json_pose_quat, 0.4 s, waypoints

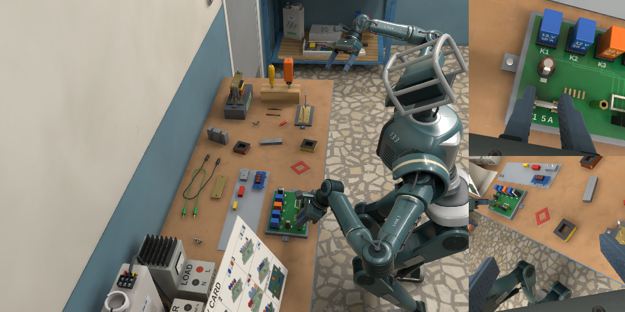R 331 -383 302, 42 67 -62, 62 -71 -34, 110. L 425 245 50, 53 0 -85, -1 -100 0, 26. Base. Camera 301 1310 1357, 22 -71 -67, -97 -20 -11
{"right": {"position": [0.331, -0.383, 0.302], "rotation": [0.291, -0.863, -0.250, -0.329], "gripper": 0.110}, "left": {"position": [0.425, 0.245, 0.050], "rotation": [0.001, -0.961, 0.003, -0.276], "gripper": 0.026}, "base": [0.000, 0.000, 0.000]}

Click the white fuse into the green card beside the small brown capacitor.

{"right": {"position": [0.331, -0.383, 0.301]}, "left": {"position": [0.426, 0.246, 0.047], "rotation": [0.003, -0.991, 0.004, -0.132], "gripper": 0.011}}
